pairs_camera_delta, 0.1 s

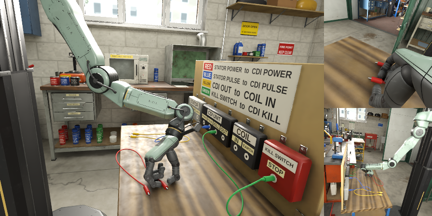R 7 255 586, 13 98 -14, -92 7 -39, 9, tips 23 36 128, 24 76 130, 8 52 89, -13 48 79. Base. Camera 395, 4 -97 -26

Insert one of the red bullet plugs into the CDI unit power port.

position x=+0 y=+1 z=+0 rotation rx=+0.0 ry=-0.1 rz=+0.2 grip=-4 thumb thumb_x=+0 thumb_y=+2 thumb_z=+0 index index_x=+0 index_y=-5 index_z=+0 middle middle_x=+0 middle_y=+0 middle_z=+0 ring ring_x=+0 ring_y=+0 ring_z=+0
